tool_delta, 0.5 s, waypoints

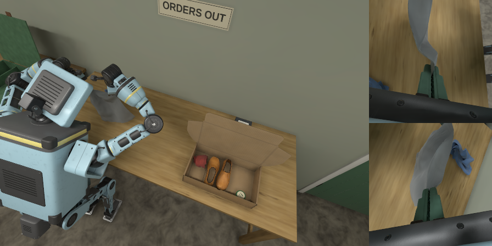R -380 738 766, -32 89 31, -24 -40 89, 2. L -573 832 843, 48 84 -25, -52 4 -85, 2. Base. Camera 1071, 5 79 61, 100 -6 0

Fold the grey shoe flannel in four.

R491492499499509530499 L514498478509487495498 B500500500
